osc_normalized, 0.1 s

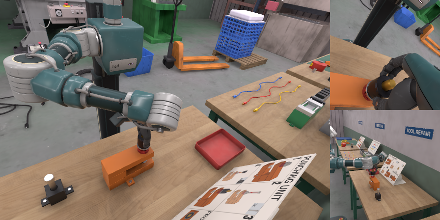R 499 -88 156, 0 1 -100, -94 34 0, 39, tips 17 20 124, 24 75 125, 6 74 125, -10 43 56, -22 42 51. Base. Camera 831 -312 593, -59 52 -61, 57 81 14

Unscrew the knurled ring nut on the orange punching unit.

[0.000, 0.000, 0.000, 0.000, 0.000, 0.000, 0.10, 0.000, 0.000, 0.000, 0.000, 0.009, -0.002, 0.000, 0.000, 0.000, 0.000, 0.000, 0.000, 0.000, 0.000, 0.000, 0.000, 0.000, 0.000]
